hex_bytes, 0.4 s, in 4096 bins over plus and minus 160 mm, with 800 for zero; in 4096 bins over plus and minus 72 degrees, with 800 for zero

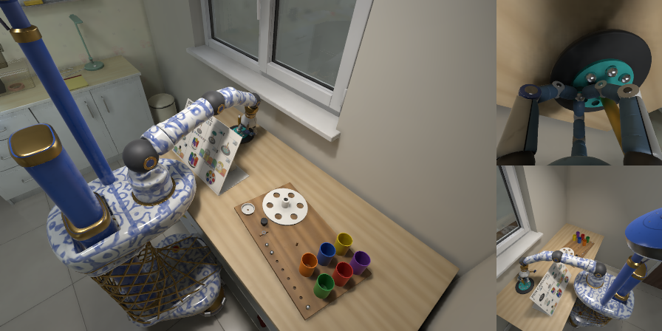R -8 910 1192, -13 97 22, -78 -24 57, 11, tips 0 -12 131, 12 7 132, -12 7 132. Base. Camera 1675, 0 70 71, 100 0 0

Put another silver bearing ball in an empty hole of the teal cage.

800800800800800800E3E8007B781786282D81E79882D81E800800800
